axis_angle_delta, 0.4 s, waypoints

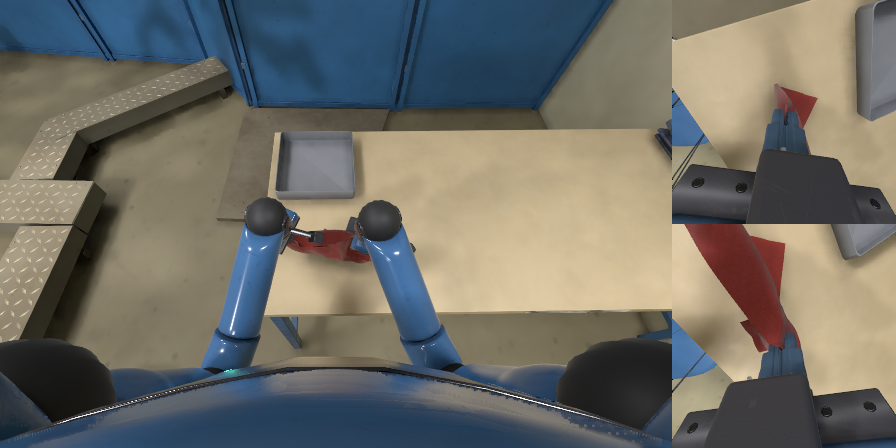R 451 -64 1008, 36 5 -93, 89 -32 32, 4. L 458 124 989, 31 -1 -95, 86 -42 29, 3. Base. Head 0 60. Camera 97 0 1685, 50 0 -87, 0 -100 0

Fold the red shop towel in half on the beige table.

right position: 2.0 -2.0 5.0; rotation: -0.25 -0.65 0.72 9.3; gripper: 0.5
left position: 2.0 -1.0 5.0; rotation: -0.49 -0.48 0.72 12.4; gripper: 0.4
base: 0.0 0.0 0.0
head: -0.1 0.0
